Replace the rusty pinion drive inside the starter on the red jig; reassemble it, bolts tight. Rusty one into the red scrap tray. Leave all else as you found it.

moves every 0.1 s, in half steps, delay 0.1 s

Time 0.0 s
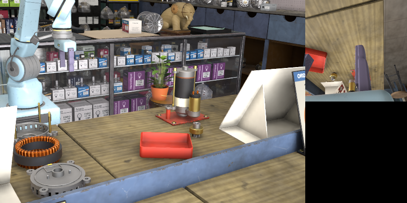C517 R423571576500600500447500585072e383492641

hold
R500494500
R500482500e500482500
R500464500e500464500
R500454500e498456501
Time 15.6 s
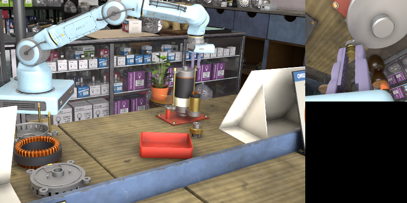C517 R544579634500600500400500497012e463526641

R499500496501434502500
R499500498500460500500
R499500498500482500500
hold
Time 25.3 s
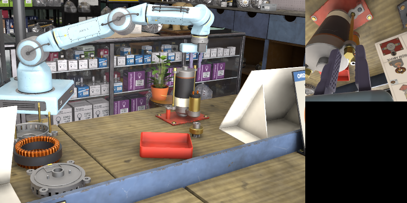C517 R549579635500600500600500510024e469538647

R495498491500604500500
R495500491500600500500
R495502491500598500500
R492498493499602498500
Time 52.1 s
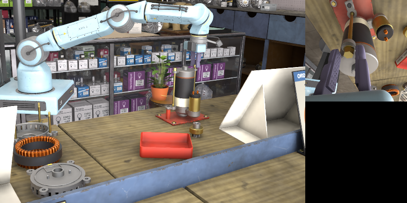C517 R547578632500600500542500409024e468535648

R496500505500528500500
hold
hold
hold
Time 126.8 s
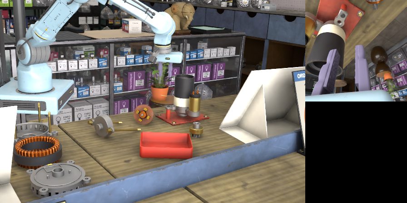C517 R511586618503599513403500523027e435504611

R547472542484500502500
R536494530488500501500
R519518515494498502500
R508524507
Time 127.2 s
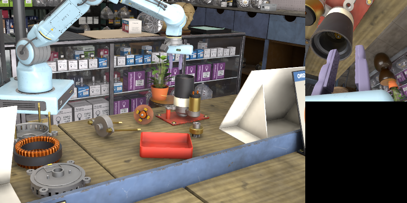C517 R522580627500600501403500523027e443506623

R502514503
hold
hold
hold
R505512506500500500497
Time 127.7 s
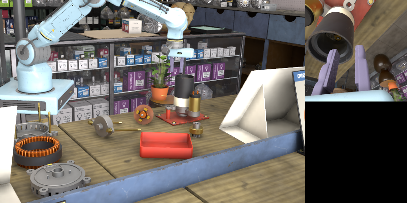C517 R523583628500600500403500522027e445508623

R510528510
R509540508e515522493
R504540502
R503532500
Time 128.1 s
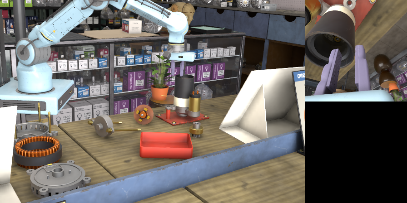C517 R525588629500600500402500522024e448511623

R506522501
R504512499
hold
hold
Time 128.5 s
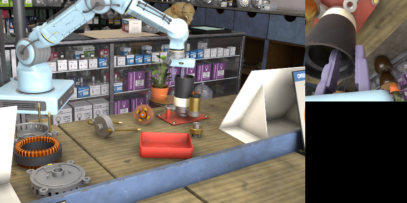C517 R525593629500600500403500522024e450513622

R500500500500500500477
hold
hold
hold
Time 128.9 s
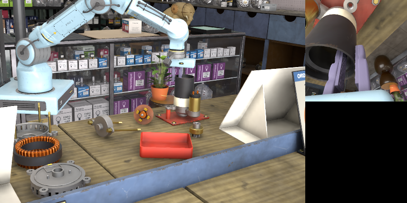C517 R525593629500600500403500522013e450513622

hold
hold
R499496498
R499480498
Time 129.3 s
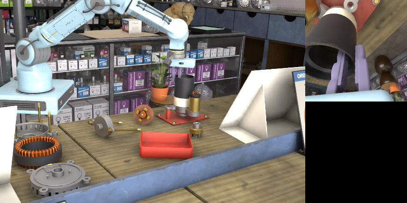C517 R525593629500600500402500522012e450513622

R500460503
R505438514
R512434529
R522456551
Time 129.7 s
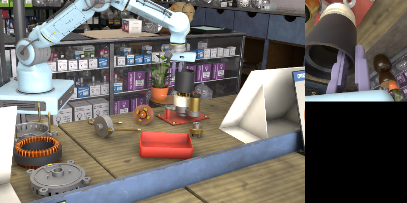C517 R526585631499600501403498523012e449511624

R525492569
R532516584
R534526590
R534532590
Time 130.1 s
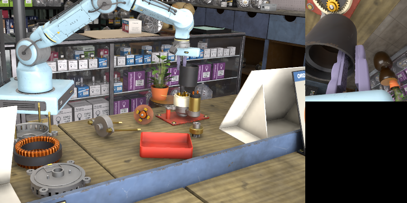C517 R532585647499600501403498522012e453513632

R532538587
R529552576
R523564563
R515572542e529548518
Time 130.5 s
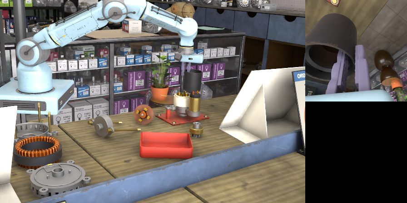C517 R538597665499600501403499522012e462523644

R510572525
R505560509
R502540503
R500516500
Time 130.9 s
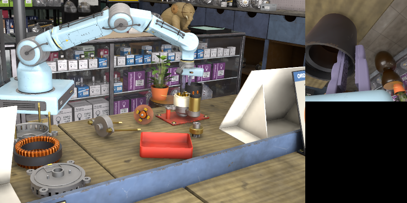C517 R540612670498600501403498522012e467533647

hold
hold
R500492500498500497500
hold
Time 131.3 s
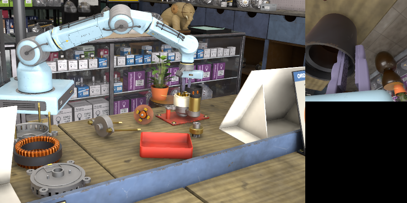C517 R540614670499600501403499522012e468535647

R500494500499500496500
hold
hold
R500500500
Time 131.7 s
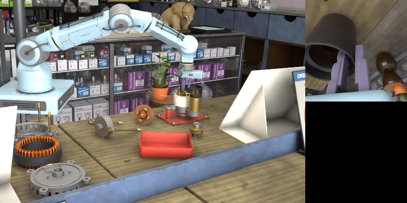C517 R540614670500600500403500522012e467534647

R500508500
R500512500
R500510500
R500502500
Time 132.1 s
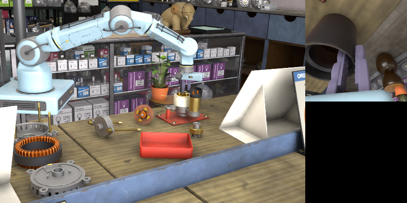C517 R540617670500600500403500522012e468536647

hold
hold
R500502500500500500512
hold
hold
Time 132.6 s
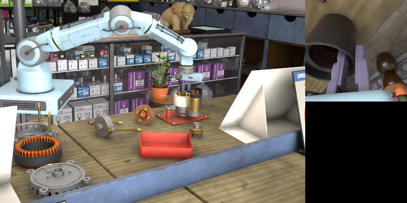C517 R540617670501600500403501522012e468536646

hold
R497492500
R496478501
R496458501
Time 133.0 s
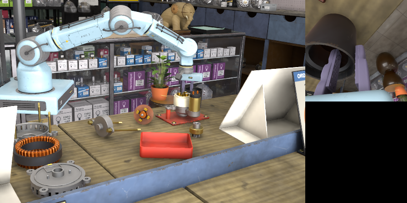C517 R540617670501600500403501522024e468535646

R497440500
R496432488501508502500
R490438470501520502500
R481454446498534501500
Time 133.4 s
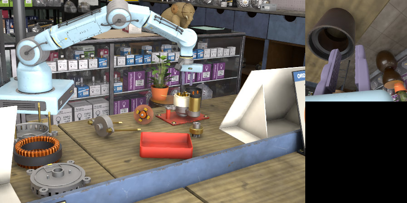C517 R539605669500600500403500525024e465529646

R472470425498546501500
R470482412500556500500
R467484405500562500500
R466486407500558500500e468468452
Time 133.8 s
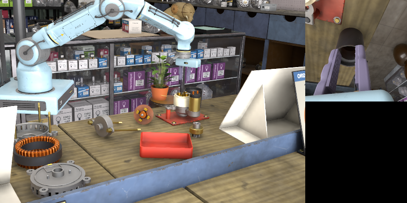C517 R535598657500600500413500550024e459519639

R470494422500548500500
R480510442500536500500
R487526467500522500500
R495528486500510500500
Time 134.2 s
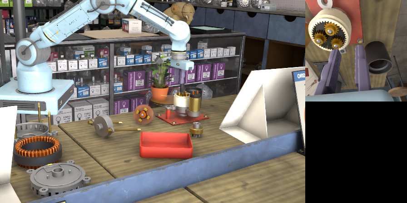C517 R528597637500600500442500582024e453514630

R499514496
hold
R500500500
hold
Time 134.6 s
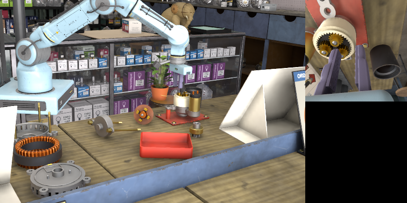C517 R527600635500600500446500584024e453515629

hold
hold
R501500502
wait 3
R505512504500502500490
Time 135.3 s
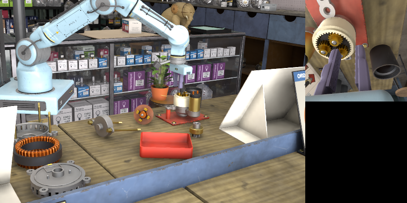C517 R527600635500600500446500584024e454515629

R512524506
R511528504
R506522501
R502518499
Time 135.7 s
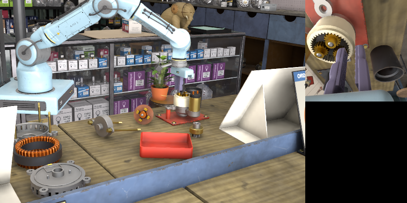C517 R529604636500600500446500584014e456518630

R502520499
R502518499
R502516499
hold
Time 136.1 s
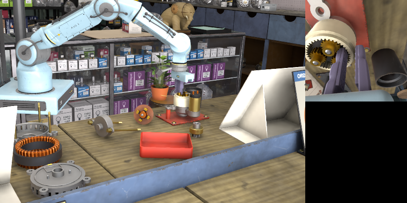C517 R529608636500600500447500584014e457520630

R500504500
hold
hold
R500500500500500500486
hold
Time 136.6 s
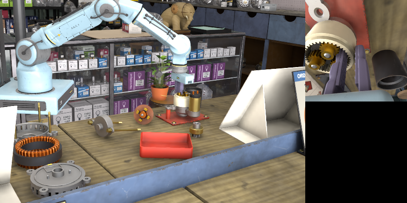C517 R530610636500600500447500585014e458521630

hold
hold
R498496501
R498484501
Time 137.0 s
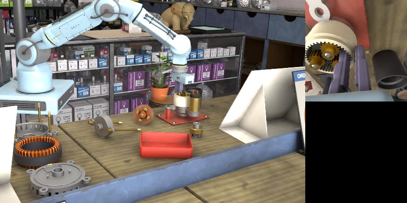C517 R530610636500600500447500585009e458521629

R498466501
R498448501
R500436500
R503422500
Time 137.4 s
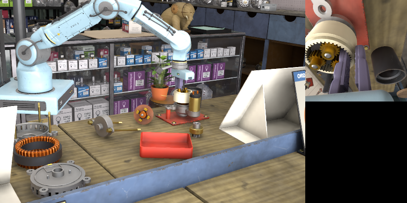C517 R529604636500600500447500585009e456518630

R504414505498496501500
R508424524498484501500
R514444547499470498500
R522468571499454498500
